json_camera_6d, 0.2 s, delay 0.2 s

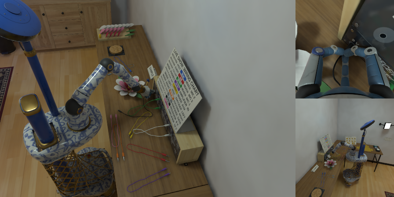R 26 -44 1916, 45 17 87, 55 71 -43, 0, tips 0 -9 133, 5 3 130, -7 6 134. Base. Camera 1430, 5 -67 -74
{"arm": {"position": [0.026, -0.044, 1.916], "rotation": [0.699, -0.677, -0.229, 0.552, 0.715, -0.429], "gripper": 0.000, "thumb": [0.000, -0.009, 0.133], "index": [0.005, 0.003, 0.130], "middle": [-0.007, 0.006, 0.134]}, "base": [0.000, 0.000, 0.000]}

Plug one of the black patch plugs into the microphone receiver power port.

{"arm": {"position": [0.026, -0.042, 1.918], "rotation": [0.699, -0.676, -0.231, 0.549, 0.716, -0.432], "gripper": 0.012, "thumb": [0.000, -0.022, 0.141], "index": [0.019, 0.011, 0.139], "middle": [-0.018, 0.011, 0.140]}, "base": [0.000, 0.000, 0.000]}
